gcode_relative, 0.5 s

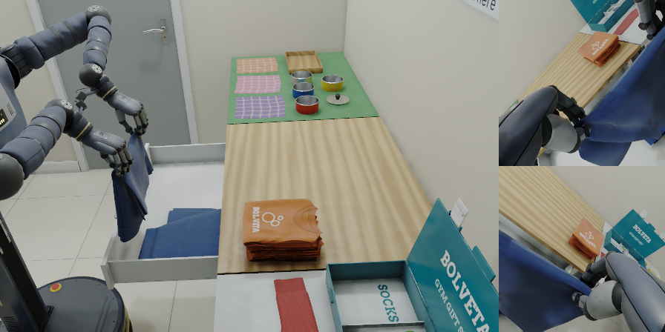R 459 -106 387, 6 -3 -100, 100 0 6, 4, tips 17 41 123, 21 60 125, 4 59 125, -13 55 123, -28 55 109. L 460 97 387, 5 -2 -100, -96 26 -5, 2, tips 19 -44 122, 19 -62 126, 4 -59 125, -13 -54 122, -28 -56 109. Base. Camera 847 -1135 1052, -1 83 -55, 100 -2 -5

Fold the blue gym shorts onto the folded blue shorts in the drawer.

T1 G91 G1 X-0.1 Y-0.1 Z-42.3 A0.0 B0.0 C0.0 S0.0
T2 G91 G1 X0.2 Y0.1 Z-42.4 A0.0 B0.0 C0.0 S0.0
